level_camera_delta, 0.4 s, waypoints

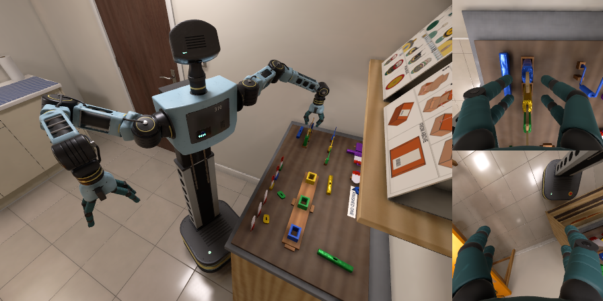R -360 528 358, 0 100 0, 80 0 60, 112, tips 19 -66 131, 19 66 131, -19 66 131, -19 -66 131. L 523 752 1105, 0 100 0, 88 0 -48, 43, tips 19 28 131, 19 -31 132, -19 -31 132, -19 31 132. Base. Camera 1725, -2 66 75, 100 3 0

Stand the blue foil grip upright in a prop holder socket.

R500500499t500500500i500500500m500500500r500500500 L500532500500499500473t500487500i500513500m500513500r500487500 B500500500
